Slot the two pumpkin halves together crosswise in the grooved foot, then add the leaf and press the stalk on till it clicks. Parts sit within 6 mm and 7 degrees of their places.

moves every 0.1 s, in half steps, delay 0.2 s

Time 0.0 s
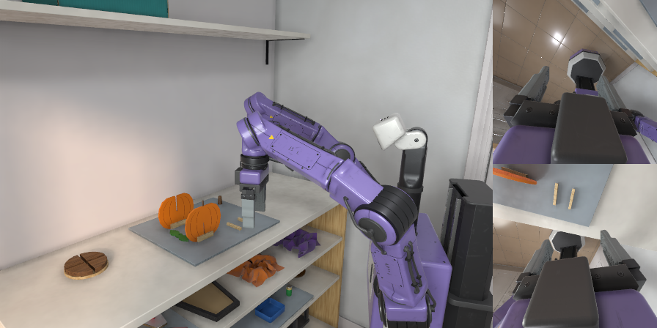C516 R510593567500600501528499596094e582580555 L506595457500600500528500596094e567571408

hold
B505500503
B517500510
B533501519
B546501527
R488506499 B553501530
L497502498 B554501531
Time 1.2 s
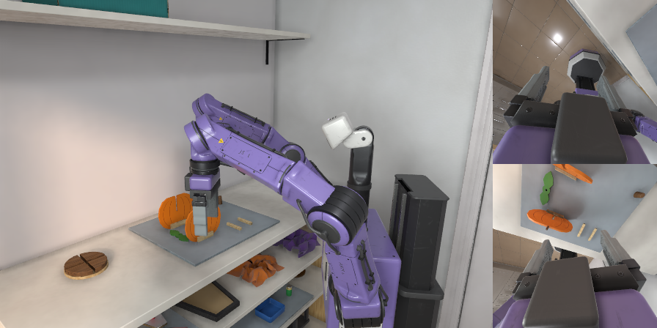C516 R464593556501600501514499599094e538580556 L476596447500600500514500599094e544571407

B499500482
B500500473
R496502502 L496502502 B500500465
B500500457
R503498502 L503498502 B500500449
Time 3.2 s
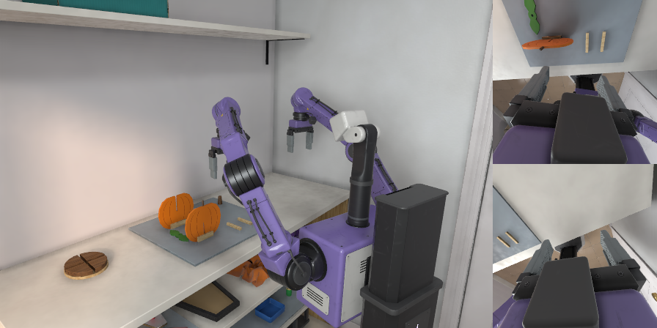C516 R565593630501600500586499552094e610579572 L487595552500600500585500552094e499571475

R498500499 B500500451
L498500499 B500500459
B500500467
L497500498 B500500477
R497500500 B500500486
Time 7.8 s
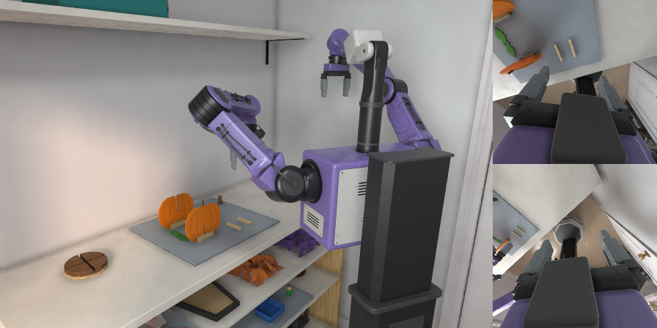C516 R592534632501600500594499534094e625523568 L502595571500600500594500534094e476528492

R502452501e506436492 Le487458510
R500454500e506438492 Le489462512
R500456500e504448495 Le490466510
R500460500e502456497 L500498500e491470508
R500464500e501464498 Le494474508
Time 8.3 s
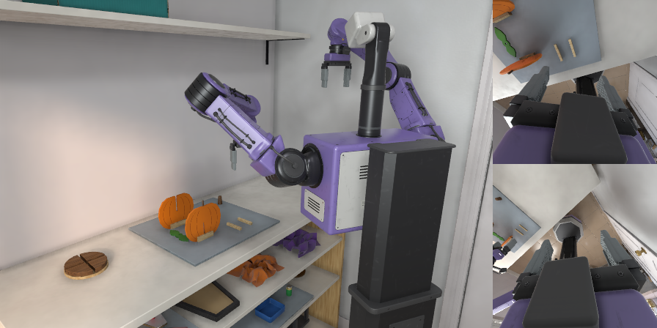C516 R593524632501600500594499534094e626511567 L502595571500600500594500534094e474520494

R500468500e500468500 Le495478506
R501472498e500474500 Le495480506
R501476498e500478500 Le496484505
R500480500e500482500
R500484500e500484500
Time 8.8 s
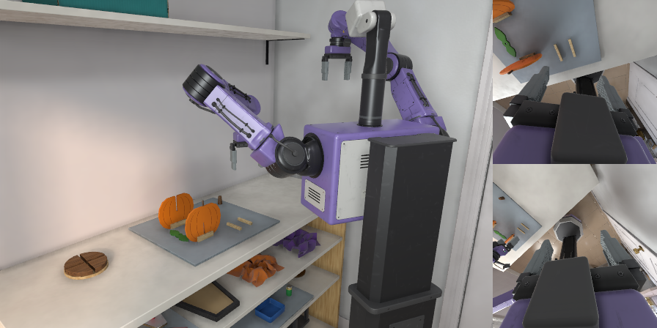C516 R593518632501600500594499534094e626505567 L502595571500600500594500534094e473516496

R500490500e500488500 L500498500
R500494500e500492500
Re500496500
hold
hold
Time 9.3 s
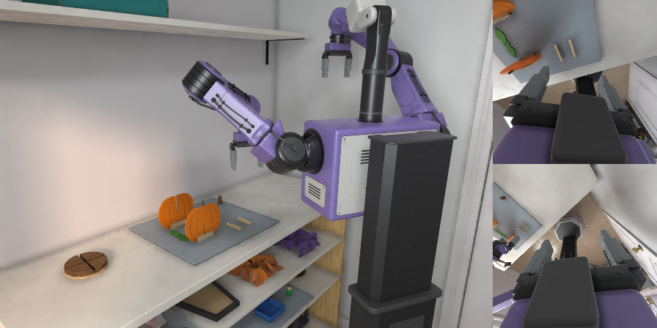C516 R593516632501600500594499534094e626503567 L501595571500600500594500534094e472514496

L490500497500506500460
L475502497500512500460
L453506493500522500460
L434510491500530500480
L416514490500538500500e459552465
L404516489500544500500
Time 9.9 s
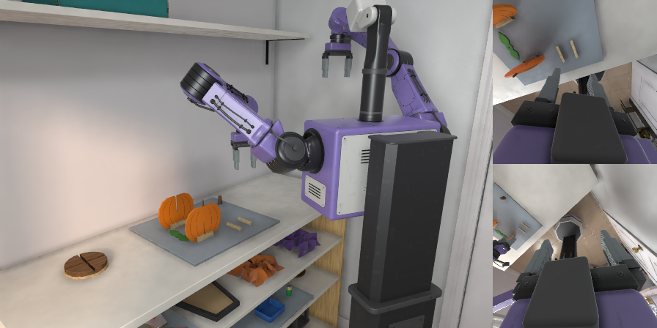C516 R593516632501600500594499534094e626503567 L497596570500600500596500527044e469517494

L398518487500548500500
L394518486499550502500
L392518485499552502500
L391516486499552502500e474558468
L391516486500550503500
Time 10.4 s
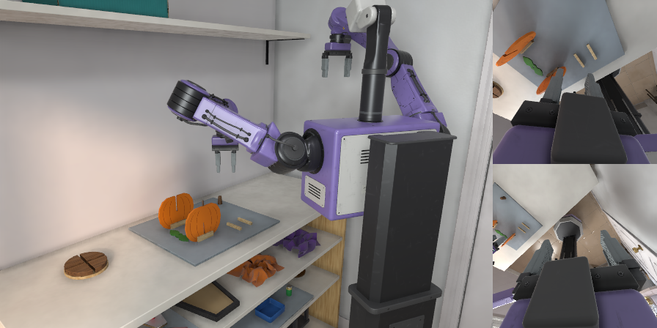C516 R593516632501600500594499534094e626503567 L478599568501600500600499496044e462529486

L391518486502550501500
L391518486502550501500
L391518486499550502500
L394524486499550502500
L400532488499548502500
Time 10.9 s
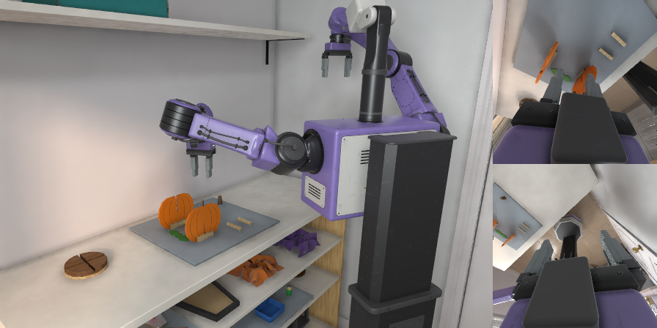C516 R592516632501600500594499534094e626503567 L456603565501600501592499461044e458539481

L414546488500542503500
L432554492500534503500
L455552494
L477544498
L490532500502504501500
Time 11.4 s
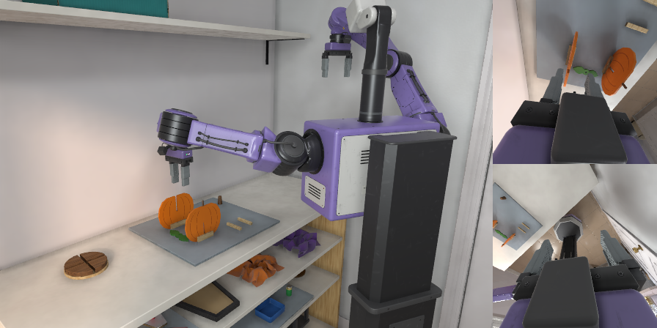C516 R592516632501600500594499534094e626503567 L438611562500600500577500436044e457544482

L497522500
hold
L500508500500500500500
hold
hold
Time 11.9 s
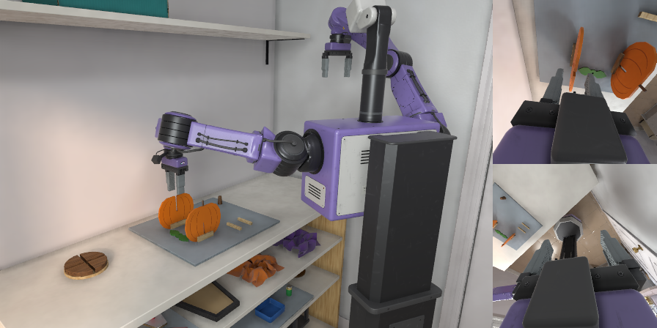C516 R593516632501600500594499534094e626503567 L436616562500600500575500434044e456545482

hold
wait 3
L501504498
L501508498
L501512498
L500514500500502500500
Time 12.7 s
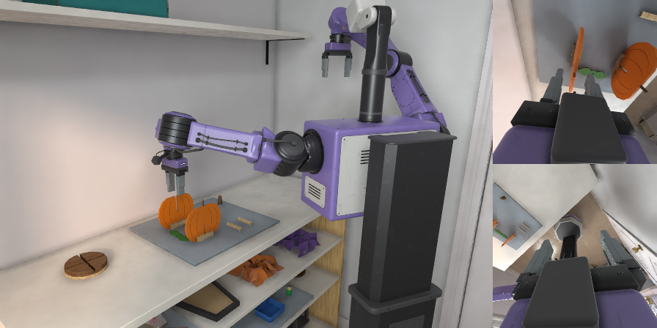C516 R593516632501600500594499534094e626503567 L436617562500600500575500434044e456545482

L500514500
L500514500
L500514500
L500514500
L500514500
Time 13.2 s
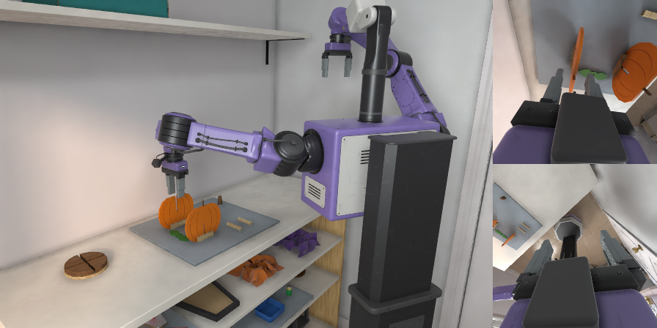C516 R593516632501600500594499534094e626503567 L436620562500600500574500433044e456545483

L500512500
L500514500
L500514500e497510500
L501512498
L501510498
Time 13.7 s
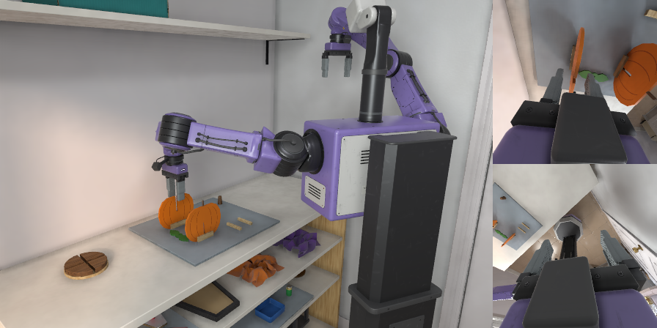C516 R593516632501600500594499534094e626503567 L436623562500600500574500433044e456546484

hold
L500502500
hold
hold
L500500500
L500500500500500500460
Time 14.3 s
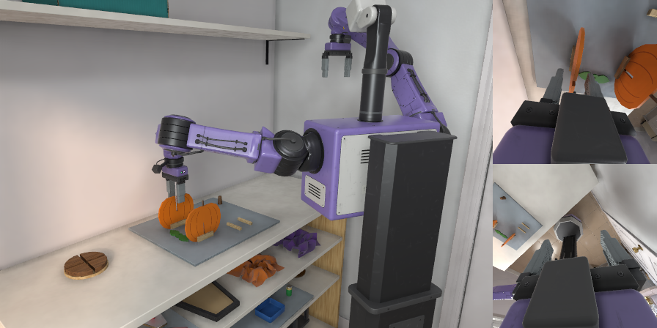C516 R593516632501600500594499534094e626503567 L436624562500600500574500433044e456547483

L500500500500500500460
L500500500500500500462
hold
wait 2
L500484500
L500466497
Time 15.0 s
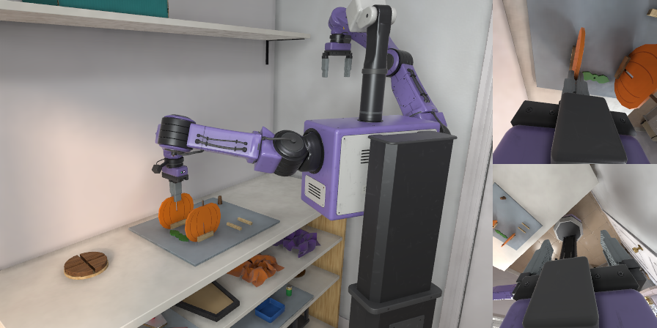C516 R593516632501600500594499534094e626503567 L436624562500600500574500433005e456547484

L493440490
L482426474
L458428446500502500500
L436442418
L419462400
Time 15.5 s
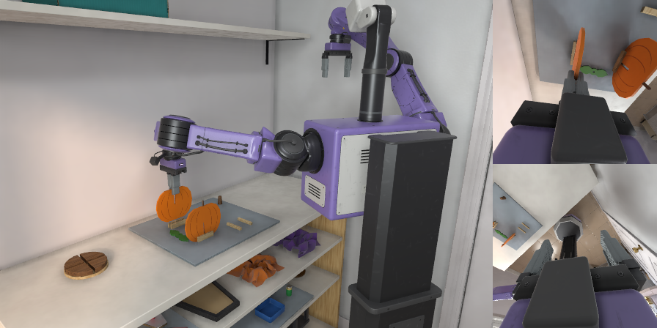C516 R593516632501600500594499534094e626503567 L434614559500600501574501433005e456547478

L412478390498504499500
L410490386
L409494385497504500500e511576451
L408494382
L407492381497502500500
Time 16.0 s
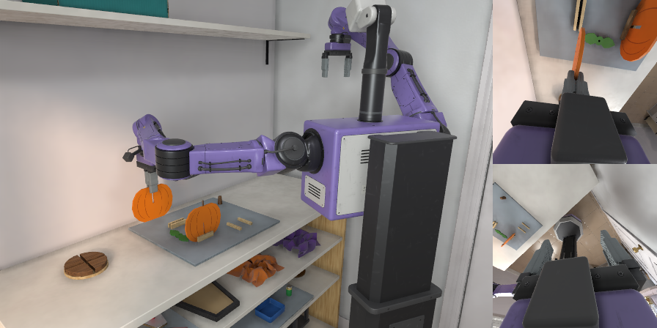C516 R592516632501600500594499534094e626503567 L417608538501600501573500431005e457563465

L407492381497502500500
L408492382
L408492382499504502500
L408494382
L410500383
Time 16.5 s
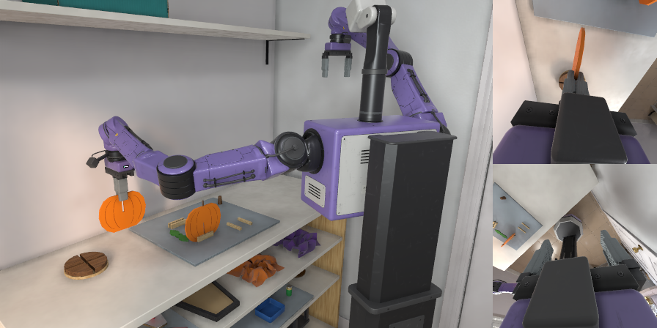C516 R593516632501600500594499534094e626503567 L398607515501600501572500430005e459570460

L415512390499502502500
L431532412
L450550436
L470554463
L486548482
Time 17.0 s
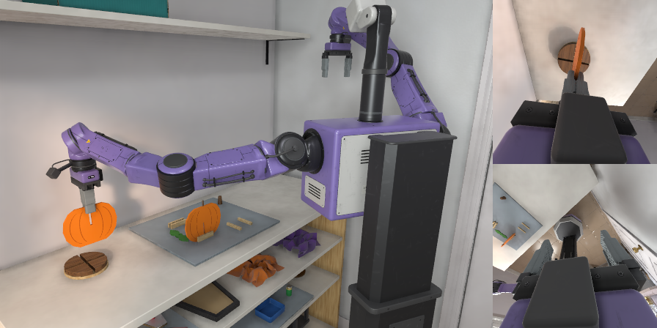C516 R593516632501600500594499534094e626503567 L383611495501600501570500429005e459568461

L495534494
L500522497
L500512500
hold
hold
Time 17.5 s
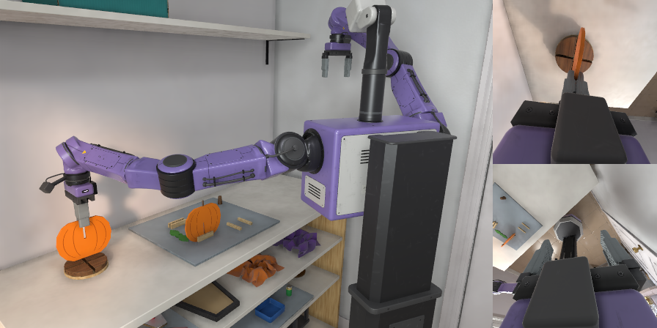C516 R593516632501600500594499534094e626503567 L381618493500600500570500429005e459569461

hold
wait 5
L500500500500502500500
L497504498
L495506496
L494510495500502503500
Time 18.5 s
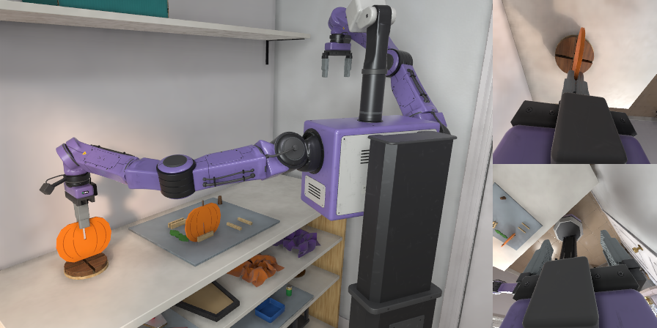C516 R593516632501600500594499534094e626503567 L381618493500600500570500429005e459569461

L495512496
L498514496
L498514499500502500500
L500514500
L500514500
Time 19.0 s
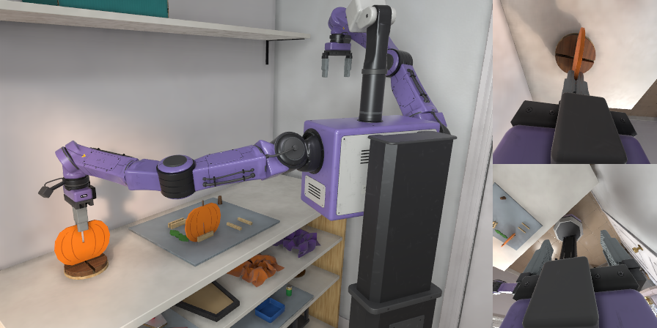C516 R593516632501600500594499534094e626503567 L380621492499600500569501428005e459569461

L500514500
L500498500
hold
hold
hold
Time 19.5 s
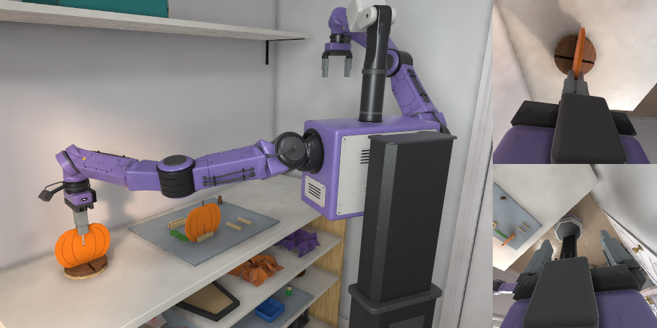C516 R592516632501600500594499534094e626503567 L380622492499600500569501428005e459569462

hold
hold
L500492500
L500484500
L502480501
L502482501
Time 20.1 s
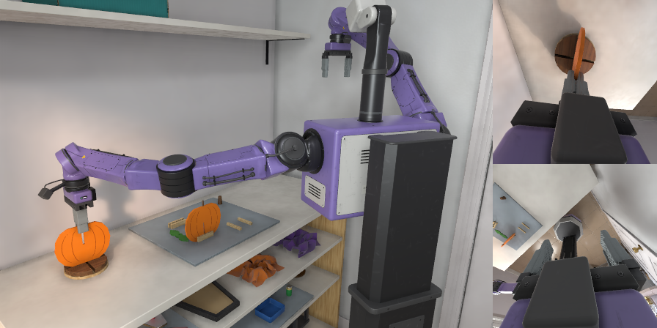C516 R592516632501600500594499534094e626503567 L380621492499600500569501427005e459569462

L503488500
L500492500
hold
hold
hold
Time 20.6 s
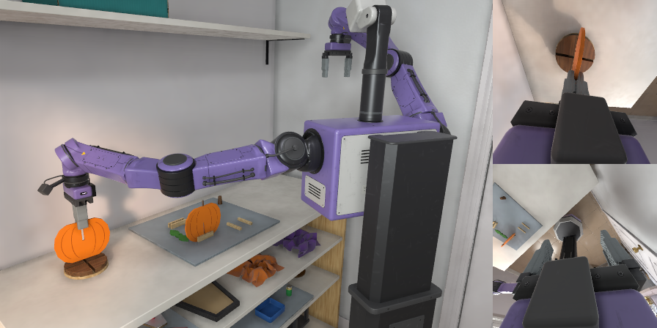C516 R593516632501600500594499534094e626503567 L380618493499600500569501427005e459568462

hold
L503504500495500506500e507512488
L503508500492500514500e508522479
L504512498492500514500
L501510498494498511500
L501512498
